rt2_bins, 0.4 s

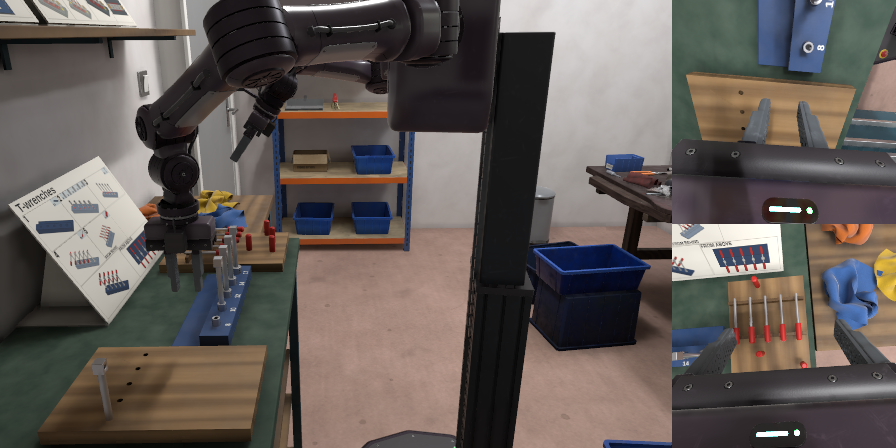R 544 -233 275, 56 10 -82, 18 -98 0, 110. L 472 287 148, 0 0 -100, -98 -17 0, 30. Base. Camera 71 1086 568, 15 -93 -34, -99 -16 -1

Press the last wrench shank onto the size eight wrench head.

0 128 128 128 128 128 128 0 142 200 130 128 128 128 186 128 128 128
